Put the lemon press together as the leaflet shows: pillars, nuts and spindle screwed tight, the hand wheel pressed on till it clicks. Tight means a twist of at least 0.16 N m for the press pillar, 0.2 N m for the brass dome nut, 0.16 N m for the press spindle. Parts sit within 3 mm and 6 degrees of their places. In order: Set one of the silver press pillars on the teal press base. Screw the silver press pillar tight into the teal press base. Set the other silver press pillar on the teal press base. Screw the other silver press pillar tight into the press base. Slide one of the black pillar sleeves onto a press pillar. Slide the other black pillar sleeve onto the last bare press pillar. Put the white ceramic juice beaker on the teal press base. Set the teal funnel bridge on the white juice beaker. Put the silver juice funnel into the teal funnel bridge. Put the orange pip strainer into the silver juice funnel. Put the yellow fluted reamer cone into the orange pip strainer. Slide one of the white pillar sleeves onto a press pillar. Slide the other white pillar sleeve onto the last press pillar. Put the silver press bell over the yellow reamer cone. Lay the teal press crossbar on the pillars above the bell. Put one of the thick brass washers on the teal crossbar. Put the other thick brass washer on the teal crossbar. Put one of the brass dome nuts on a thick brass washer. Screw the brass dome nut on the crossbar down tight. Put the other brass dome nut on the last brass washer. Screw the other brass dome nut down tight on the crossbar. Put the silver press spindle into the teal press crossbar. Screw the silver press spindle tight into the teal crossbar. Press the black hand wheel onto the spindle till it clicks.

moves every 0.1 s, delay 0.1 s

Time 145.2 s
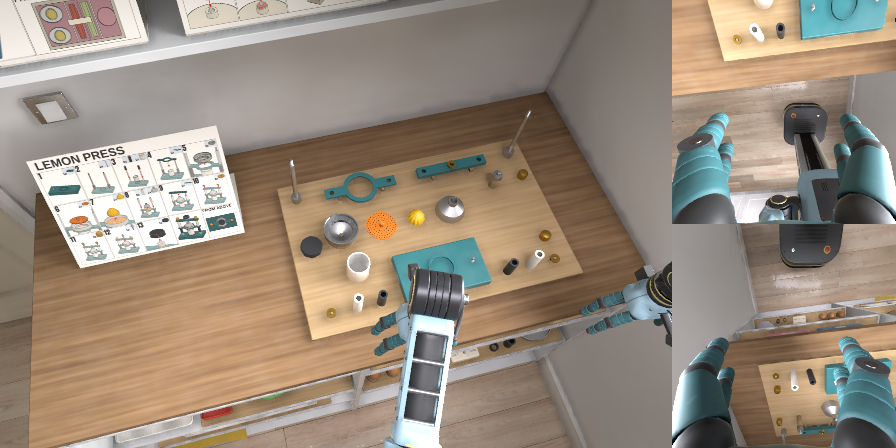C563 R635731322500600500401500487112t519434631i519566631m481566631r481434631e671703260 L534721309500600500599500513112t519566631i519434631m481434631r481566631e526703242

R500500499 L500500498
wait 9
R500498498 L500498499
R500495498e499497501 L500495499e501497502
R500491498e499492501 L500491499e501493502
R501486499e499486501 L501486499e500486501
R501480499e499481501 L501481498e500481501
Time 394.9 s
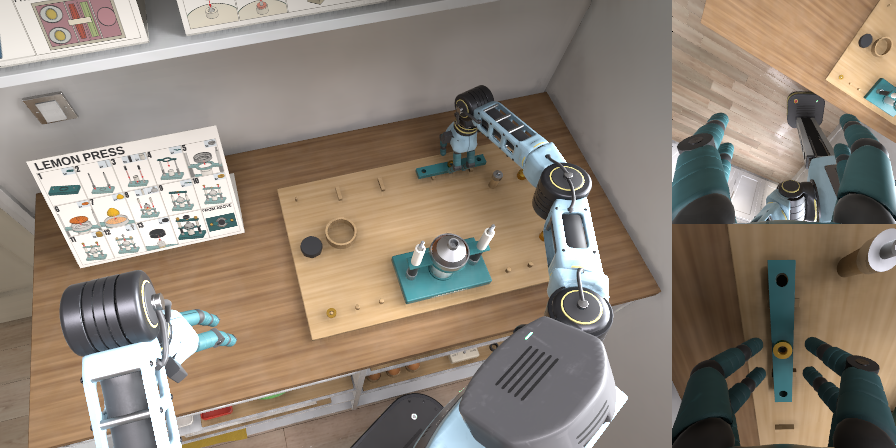C563 R577778444499600499525499403042t518471631i519529631m481529631r481471631e608708376 L448663284500600500572500569112t519566631i519434631m481434631r481566631e470644219

hold
hold
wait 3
R501508499
R501516499500500499500
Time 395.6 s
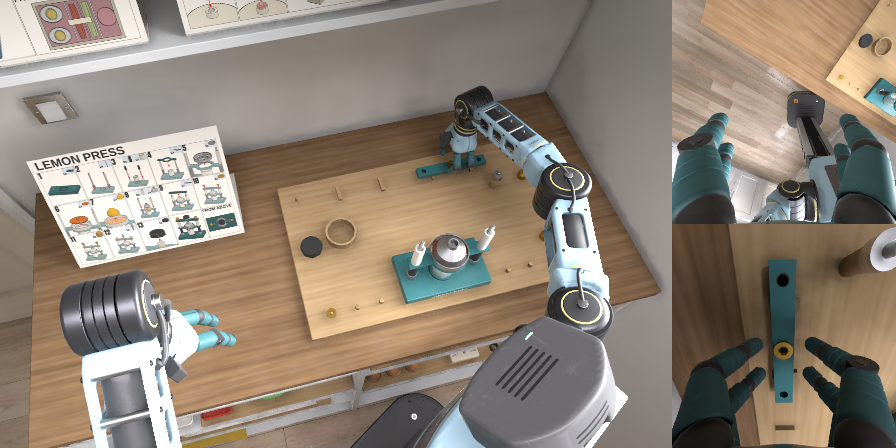C563 R576778444499600500525500403042t518471631i519529631m481529631r481471631e608708376 L448663284500600500572500569112t519566631i519434631m481434631r481566631e470644220

R501521499
R500520499
R500514499
hold
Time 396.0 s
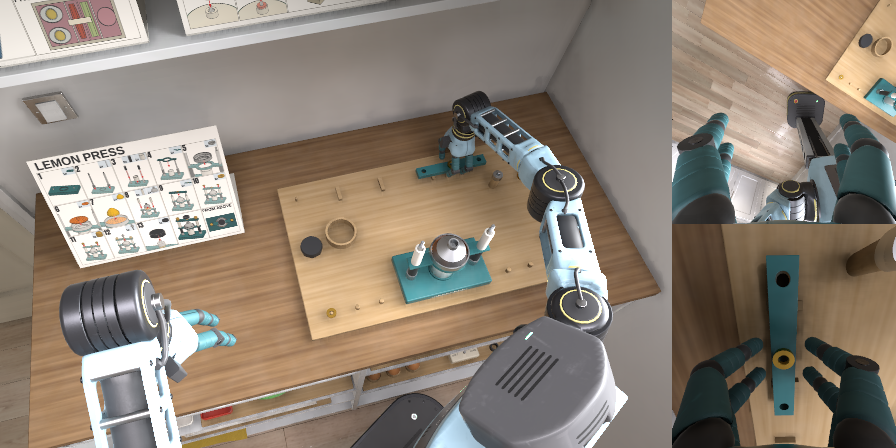C563 R577783445500600499525499403042t518471631i519529631m481529631r481471631e605711376 L448663284500600500572500569112t519566631i519434631m481434631r481566631e470644220

R500503498501500500500
Rt500506500i500494500m500494500r500505501
Rt500512500i500488500m500488500r500511501
Rr500511500
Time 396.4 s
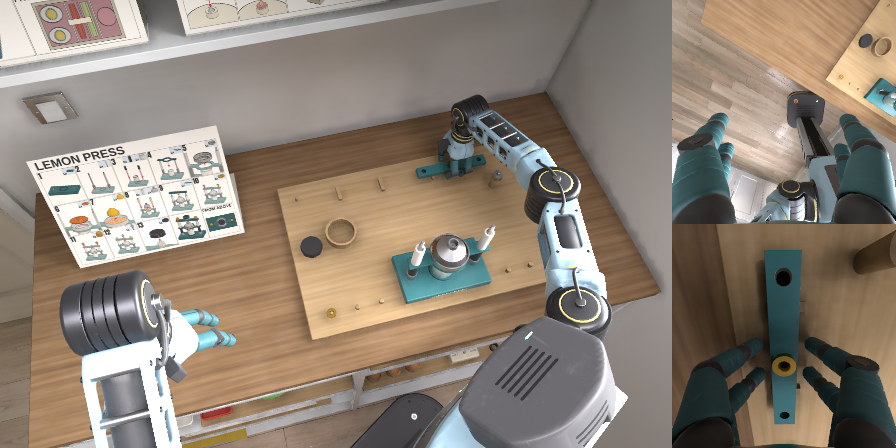C563 R577786445500600500525500403041t518472631i519529631m481528631r481472631e605712376 L448663284500600500572500569112t519566631i519434631m481434631r481566631e470644220

Rt500505499i500491498m500491498r500509498
Rt500511496i500481493m500481493r500518493
Rt500519492i500471486m500471486r500528487
Rt500520491i500470485m500470485r500530485
hold
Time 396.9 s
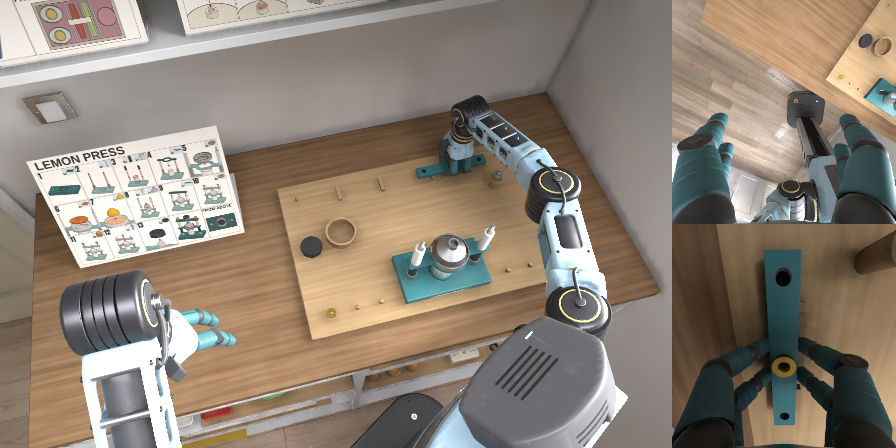C563 R577786445500600500525500403022t518481631i519519631m481519631r481481631e605712376 L448663284500600500572500569112t519566631i519434631m481434631r481566631e470644220

Rr500529486
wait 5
R500497497
hold
hold
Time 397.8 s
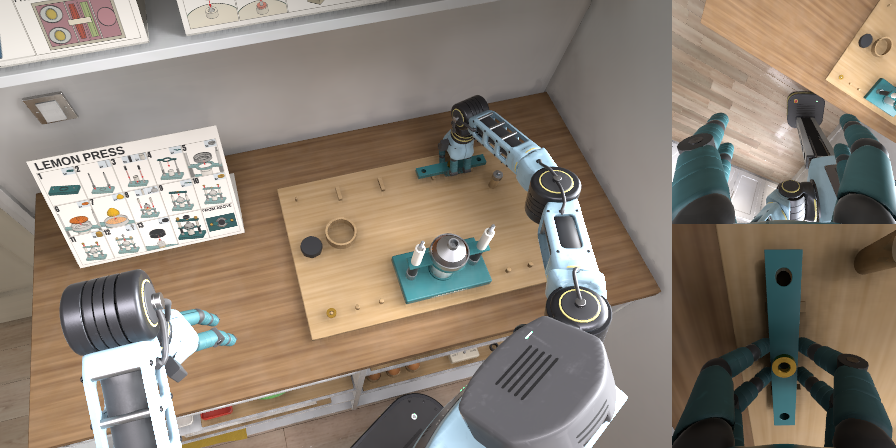C563 R577786445500600500525500403021t518481630i519519631m481519631r481481631e605712376 L448663284500600500572500569112t519566631i519434631m481434631r481566631e470644220

R500497498
hold
hold
R500485496
R499470492
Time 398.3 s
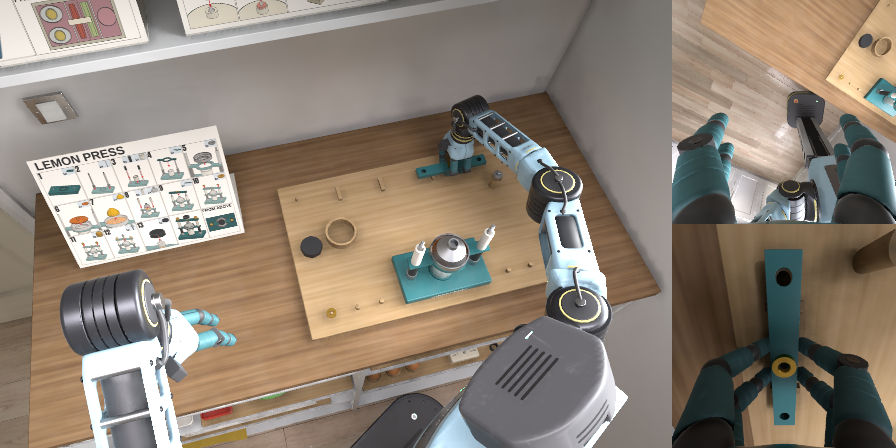C563 R577785444500600500525500403021t518481630i519519631m481519631r481481631e605711376 L448663284500600500572500569112t519566631i519434631m481434631r481566631e470644220

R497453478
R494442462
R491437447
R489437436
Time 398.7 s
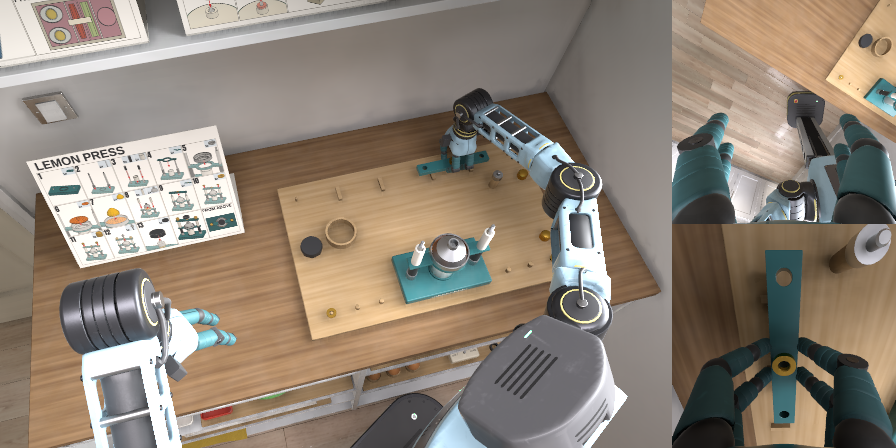C563 R576775440500600501525500403021t518481630i519519631m481519631r481481631e615706374 L448663284500600500572500569112t519566631i519434631m481434631r481566631e470644220

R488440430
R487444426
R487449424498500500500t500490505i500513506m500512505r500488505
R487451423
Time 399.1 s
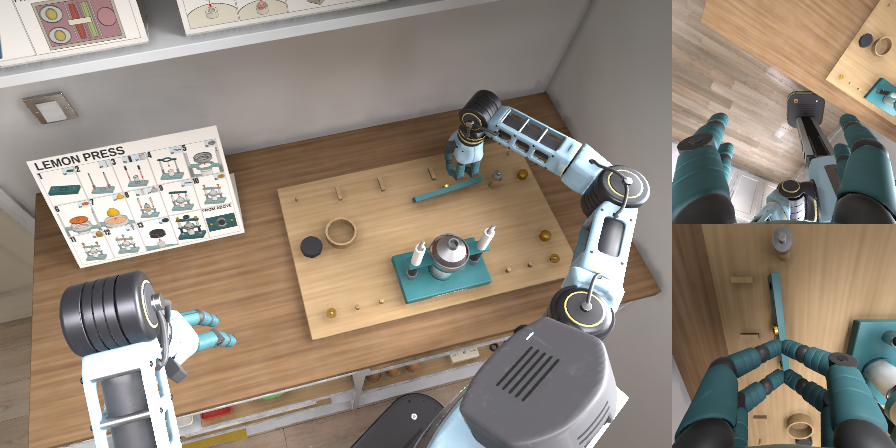C563 R572756420500600502525502403000t518493626i519504625m481505625r481494626e630700369 L448663284500600500572500569112t519566631i519434631m481434631r481566631e470644220

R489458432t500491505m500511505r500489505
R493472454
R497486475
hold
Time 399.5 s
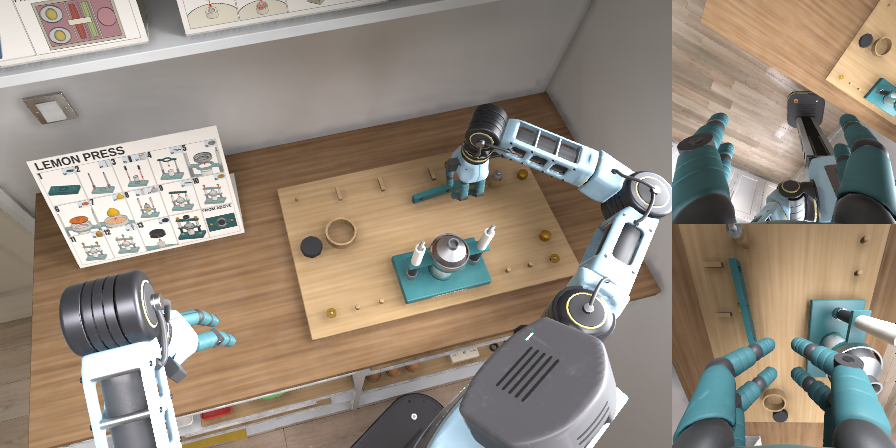C563 R569743400500600502525502403017t518483631i519516630m481516630r481484631e637698365 L448663284500600500572500569112t519566631i519434631m481434631r481566631e470644220

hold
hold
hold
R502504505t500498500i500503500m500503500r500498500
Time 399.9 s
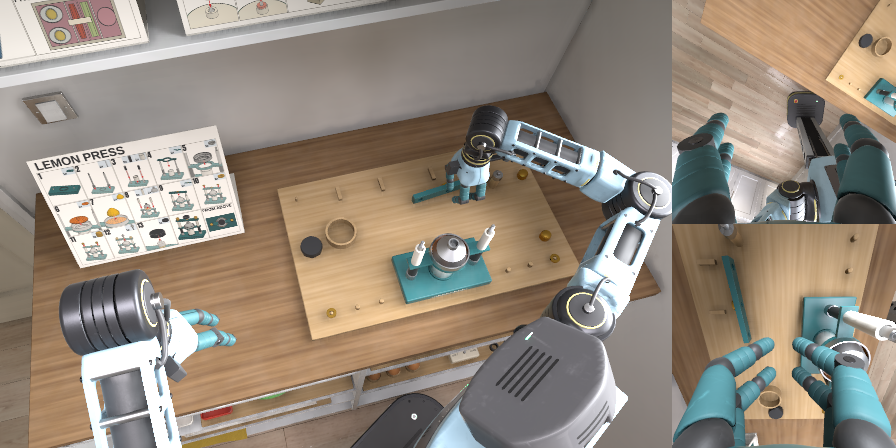C563 R568742398500600500525500403018t518482631i519516631m481517631r481483631e637698364 L448663284500600500572500569112t519566631i519434631m481434631r481566631e470644220

R503511513500499500500t500486500i500515500m500515500r500486500
R505526526500498500500t500482500i500519500m500519500r500481500
R507540536501496500500
R509553543501495500500i500509500
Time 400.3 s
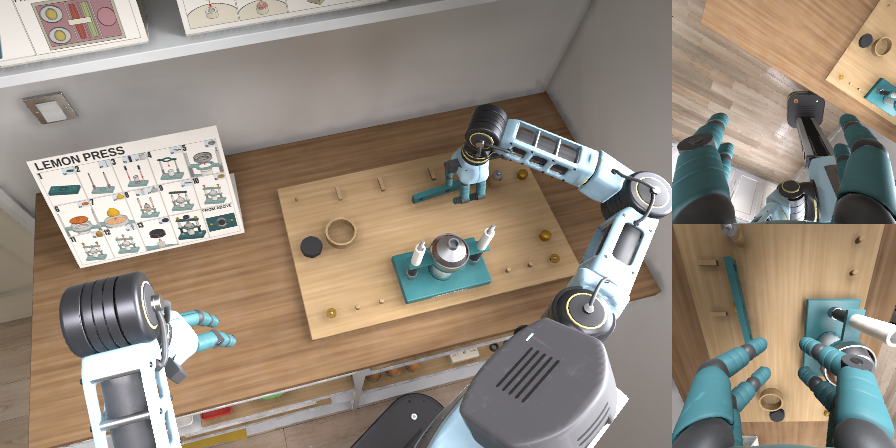C563 R569745401500600499526499403039t518471632i519527631m481527631r481473632e636698365 L448663283500600500572500569112t519566631i519434631m481434631r481566631e470644220

R510560546501494500500
R510562544501494501500
R510560540502494500500
R507551529
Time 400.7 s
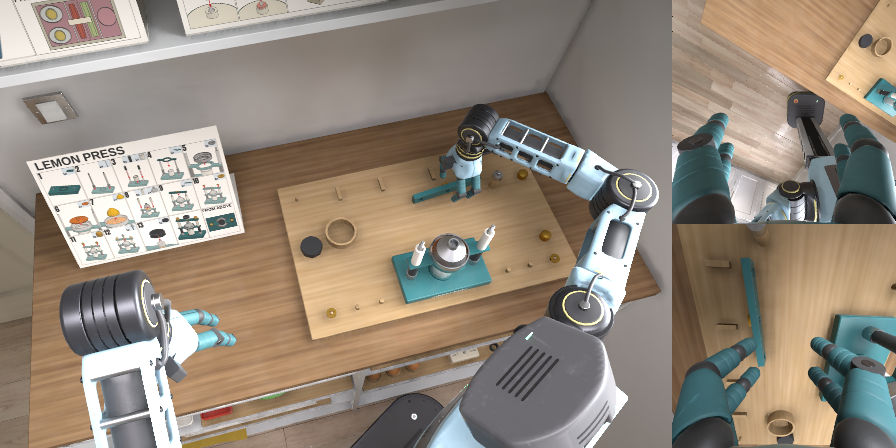C563 R571762415500600498531498405055t518464631i519536631m481536631r481464631e631701368 L448663284500600500572500569112t519566631i519434631m481434631r481566631e470644220

R505541517502498500500
R502526507
hold
hold
